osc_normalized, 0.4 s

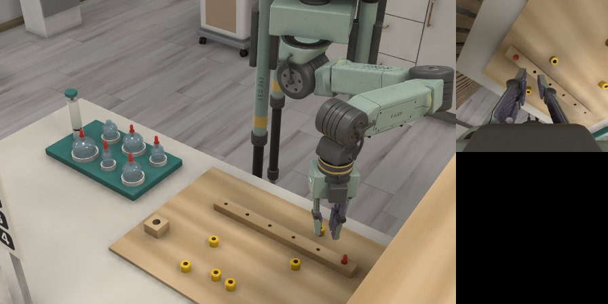R 715 140 103, 0 -1 -100, 34 -94 0, 21. Camera 1576 190 883, -78 -23 -58, -28 96 0

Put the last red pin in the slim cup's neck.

[0.110, 0.248, -0.116, 0.000, 0.000, 0.000, 0.64]
